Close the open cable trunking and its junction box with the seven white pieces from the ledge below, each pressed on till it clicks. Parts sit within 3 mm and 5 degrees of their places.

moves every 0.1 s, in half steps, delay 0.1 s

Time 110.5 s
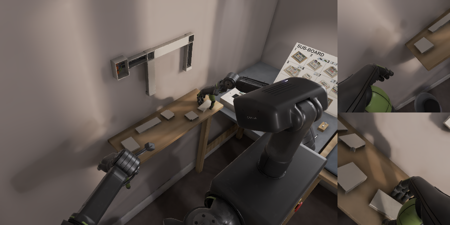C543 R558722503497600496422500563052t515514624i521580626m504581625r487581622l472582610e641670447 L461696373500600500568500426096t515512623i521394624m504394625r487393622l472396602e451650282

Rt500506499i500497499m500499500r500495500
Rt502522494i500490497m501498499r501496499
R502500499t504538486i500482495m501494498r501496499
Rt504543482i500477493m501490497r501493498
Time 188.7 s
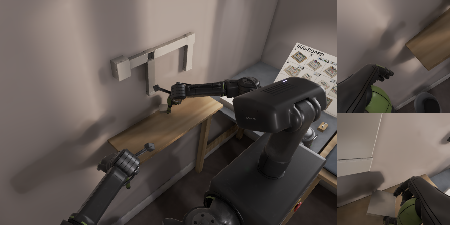C543 R508714489479598503516500599026t515518624i516576625m506544566r491540559l479540554e591659454 L461696372500600500567500426096t515512623i521394624m504394625r487393622l472396602e451650282

hold
Rm500501498r499501499l500501499
hold
R503492498
R506482494503498501500
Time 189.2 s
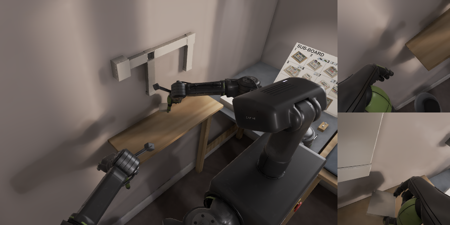C543 R508713489479598503516500599027t515518624i516576625m506544563r490542557l478541552e591659454 L461696373500600500568500426096t515512623i521394624m504394625r487393622l472396602e451650282

R507470493506492501500
R507460489508484502500e520478506
R506458487512478504500
R507462489517472504500
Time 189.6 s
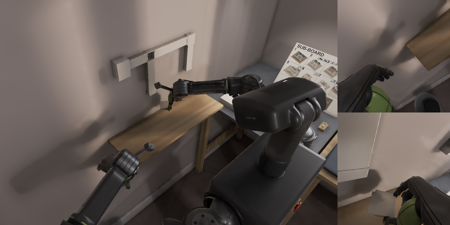C543 R509708488478597505510497599027t515518624i516576625m506545563r490542556l478541551e594656455 L461696373500600500567500426096t515512623i521394624m504394625r487393622l472396602e451650282

R507470489518468503500
R505472490520468502500
R503474489520470502500
R503474489520470502500
